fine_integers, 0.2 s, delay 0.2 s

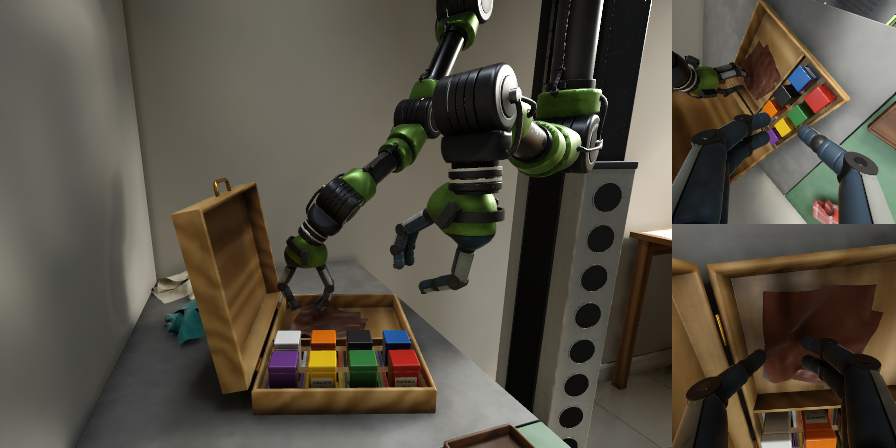R 532 112 62, 0 0 -100, -100 7 0, 37, tips 0 -28 146, 12 26 147, -12 26 147. L 374 359 222, 33 -47 -82, -47 67 -57, 30, tips 0 24 145, 12 -23 146, -12 -23 147. Base. Camera 530 827 399, -8 -97 -22, -100 9 0
53213,11156,6228,-21369,23005,-47,3684,0,-2753,14570,1151,2633,14651,-1152,2648,14658,37369,35863,22176,-8472,27085,-8539,2958,0,2390,14544,1152,-2280,14649,-1152,-2276,14662,0,0,0

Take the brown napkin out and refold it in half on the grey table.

52914,10061,10827,-20765,23611,72,3955,0,-2869,14568,1151,2756,14648,-1152,2771,14654,37382,35870,22171,-8471,27083,-8530,2968,0,2381,14540,1151,-2276,14643,-1152,-2237,14655,3,2,-1
